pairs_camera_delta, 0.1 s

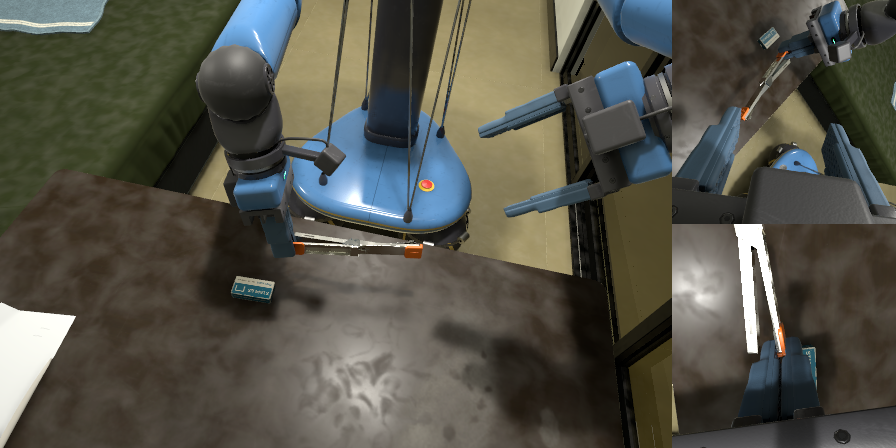R -69 27 623, 15 77 62, -6 63 -78, 6. L 166 -54 454, -75 27 60, -29 -95 6, 70. Camera 1335, 2 -60 -80

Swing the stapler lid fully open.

R: position x=-7 y=-4 z=+28 rotation rx=+6.5 ry=+3.2 rz=+5.9 grip=-6 | L: position x=+0 y=+0 z=+0
